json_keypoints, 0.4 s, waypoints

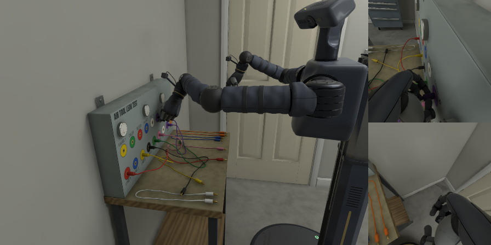R 466 -302 1051, -8 52 -85, 70 -58 -42, 11, tips 17 28 106, 17 66 108, 6 43 74, -10 40 66, -22 39 60. L 707 123 1015, 63 -3 -78, 28 -92 26, 0, tips 15 -38 104, 18 -60 109, 7 -44 66, -10 -41 58, -22 -40 53. Base. Camera 170 988 1369, 40 -85 -35, -91 -41 -5
{"right": {"points": [475.1, -364.2, 1152.9, 454.8, -293.3, 1057.1, 476.5, -311.3, 1044.2], "thumb": [17.5, 28.5, 106.5], "index": [17.5, 65.5, 107.7], "middle": [6.4, 43.4, 74.1], "ring": [-9.6, 40.1, 66.4], "little": [-21.6, 38.8, 59.6]}, "left": {"points": [631.1, 126.3, 1107.7, 709.7, 114.0, 1017.3, 704.1, 132.4, 1012.1], "thumb": [15.4, -37.6, 104.5], "index": [17.9, -60.4, 108.5], "middle": [6.6, -44.4, 65.6], "ring": [-9.8, -41.1, 58.4], "little": [-21.7, -40.3, 52.9]}, "base": [0.0, 0.0, 0.000]}

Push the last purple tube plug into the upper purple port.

{"right": {"points": [475.9, -364.6, 1152.2, 455.6, -293.8, 1056.3, 477.1, -311.7, 1043.5], "thumb": [17.4, 28.5, 106.5], "index": [17.4, 65.2, 107.6], "middle": [6.3, 43.3, 73.9], "little": [-21.4, 38.7, 59.6]}, "left": {"points": [605.1, 125.6, 1125.6, 682.5, 102.5, 1035.3, 675.3, 134.1, 1027.2], "thumb": [17.7, -28.1, 105.9], "index": [17.7, -67.3, 107.4], "middle": [6.1, -43.6, 75.3], "ring": [-9.7, -40.1, 68.3], "little": [-21.4, -39.4, 57.6]}, "base": [0.2, 0.0, 0.000]}
